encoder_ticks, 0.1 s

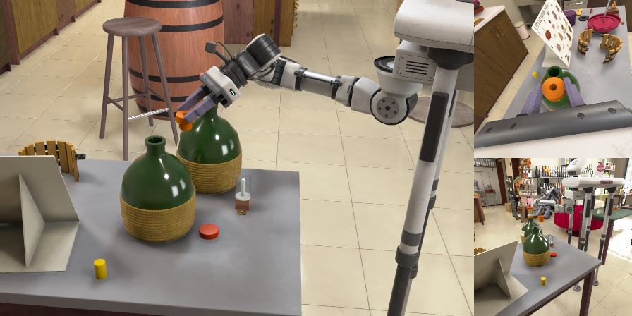R joints 5 91 -62 115 -126 86 56, 627 446 293, 56 61 -56, 74 -68 0, 42. Torso joints 534. Base. Camera 20 1502 819, 37 -81 -47, -91 -42 2
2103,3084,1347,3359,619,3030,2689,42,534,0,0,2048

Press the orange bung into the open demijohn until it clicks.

2103,3084,1347,3359,619,3030,2689,32,534,0,0,2048
